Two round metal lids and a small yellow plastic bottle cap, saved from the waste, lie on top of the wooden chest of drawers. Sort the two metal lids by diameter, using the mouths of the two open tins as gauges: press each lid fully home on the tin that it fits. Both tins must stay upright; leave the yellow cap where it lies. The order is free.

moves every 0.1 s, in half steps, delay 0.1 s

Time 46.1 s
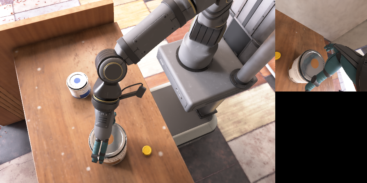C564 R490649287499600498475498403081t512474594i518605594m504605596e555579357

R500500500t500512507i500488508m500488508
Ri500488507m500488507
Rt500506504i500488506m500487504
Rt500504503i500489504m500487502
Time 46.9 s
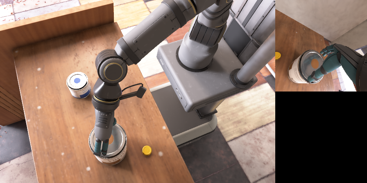C564 R490650287499600498475498403074t512493604i518579605m504579606e555579357

Rt500507501
Rt500504500
Rt500503500
Rt500503500
Ri500497500m500499500
Rt500505500i500495500m500498499
Rt500499500i499500500m499500500
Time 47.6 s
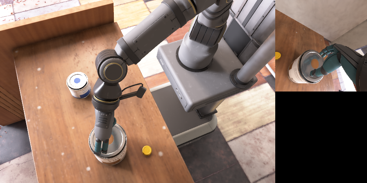C564 R490650287499600498475498403057t512504605i518573605m504574605e555579357

Rt500500499i500502500m500501500
Rt500499500
R498502501m500501500
hold
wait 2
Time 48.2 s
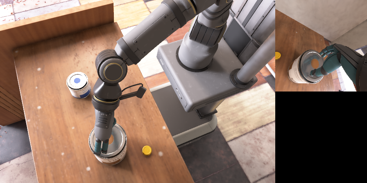C564 R490650287499600498475498403060t512503605i518575605m504575605e555579357

hold
R501502502
R501506502
R500508500
R498510501
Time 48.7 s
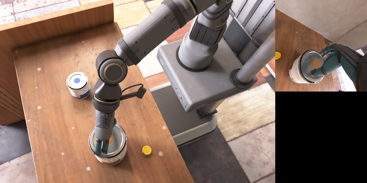C564 R490651287499600498475498403060t512503605i518575605m503576605e555579357

R498512501
R498512501
R498512501
R498516501
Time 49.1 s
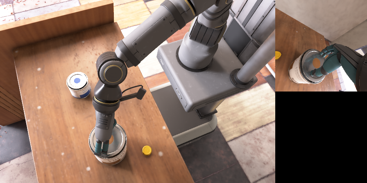C564 R490652287499600498475498403060t512503605i518575605m503576605e555579356

R498518501
R499522503
R499524503t500501499
R499528503
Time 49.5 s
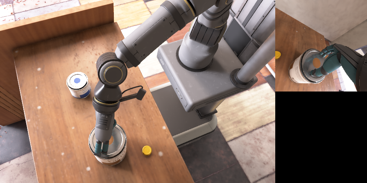C564 R490652287499600498474498403059t512504605i518575605m503576605e554579356

R499532503
R498500501t501497500
Rm500496501
Rt501495501m500495501
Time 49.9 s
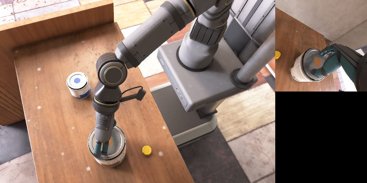C564 R490652287499600498475498403058t513506604i518576605m503578605e554579356

Rm500496500
Rt500495501m500497500
Rm500499500
R502502503t500496500m500501500
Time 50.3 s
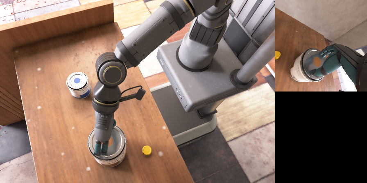C564 R490652287499600498475498403059t513503605i518575605m503574605e554579356

R502494503497500502500
R503484505490500506500
R505464509480500514500m500501500
R511446515473500521500t500497500i500504500m500505500
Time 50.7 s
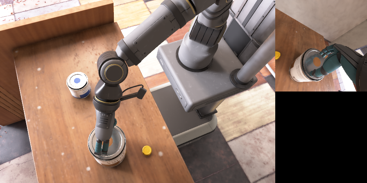C564 R491650287496600494475493403062t513501605i518575605m503575605e556578359

R518438527467500526500t500493500i500510500m500510500
R529438538464500530500t500488498i500511499m500514499
R537442548463500531500t500485495i500515495m500516496
R541444555463500531500t500485492i500517491m500516493
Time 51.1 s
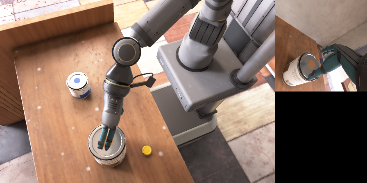C564 R494640291481595475478471407081t513489603i518588604m503590604e563574373

R541448555464500530500t500484490i500518489m500515491
R539454551466500529500t498485489i500516489m500513491
R532464542475502524500t500490492m500511492
R523474531481502518500
